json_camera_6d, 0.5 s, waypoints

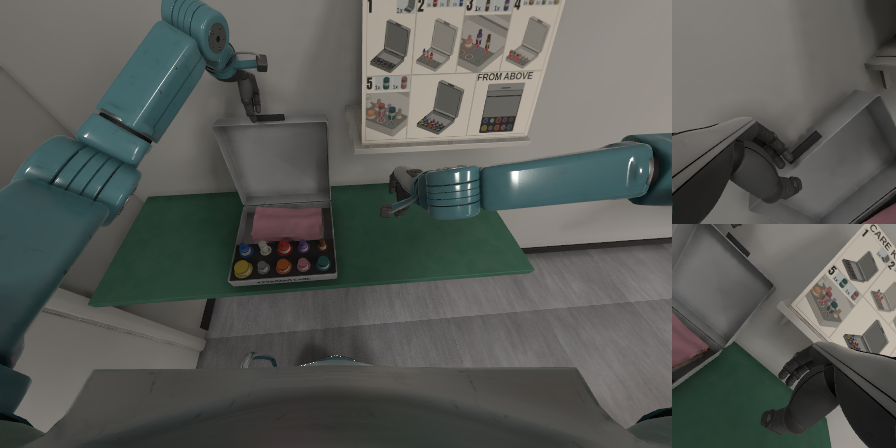R 145 -56 540, -1 43 90, -3 -90 43, 49, tips 15 15 125, 21 79 125, 4 79 125. L -206 -281 564, 0 56 83, 8 83 -55, 24, tips 15 -27 124, 21 -66 125, 4 -66 125. Base. Camera 662, 0 -59 -81
{"right": {"position": [0.145, -0.056, 0.540], "rotation": [-1.000, 0.020, -0.023, -0.028, -0.903, 0.428], "gripper": 0.049, "thumb": [0.015, 0.015, 0.125], "index": [0.021, 0.079, 0.125], "middle": [0.004, 0.079, 0.125]}, "left": {"position": [-0.206, -0.281, 0.564], "rotation": [0.997, -0.068, 0.048, 0.083, 0.829, -0.554], "gripper": 0.024, "thumb": [0.015, -0.027, 0.124], "index": [0.021, -0.066, 0.125], "middle": [0.004, -0.066, 0.125]}, "base": [0.000, 0.000, 0.000]}

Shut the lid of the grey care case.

{"right": {"position": [0.192, -0.046, 0.527], "rotation": [-1.000, 0.011, -0.008, -0.013, -0.909, 0.416], "gripper": 0.049, "thumb": [0.015, 0.015, 0.125], "index": [0.021, 0.079, 0.125], "middle": [0.004, 0.079, 0.125]}, "left": {"position": [-0.200, -0.301, 0.583], "rotation": [0.997, -0.067, 0.048, 0.082, 0.829, -0.554], "gripper": 0.024, "thumb": [0.015, -0.027, 0.124], "index": [0.021, -0.066, 0.125], "middle": [0.004, -0.066, 0.125]}, "base": [0.000, 0.000, 0.000]}
